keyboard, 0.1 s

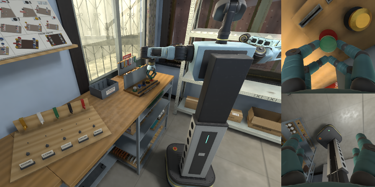R 822 405 1155, 0 100 0, 67 0 -74, 112, tips 19 -66 131, 19 66 131, -19 66 131, -19 -66 131. L 113 613 1364, 0 100 0, -97 0 -26, 27, tips 19 22 130, 19 -22 131, -19 -6 126, -19 6 126. Base. Camera 676, 0 52 86, 100 0 0

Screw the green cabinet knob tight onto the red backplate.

L> d4 s1 e13 x15 index 0 -1 1
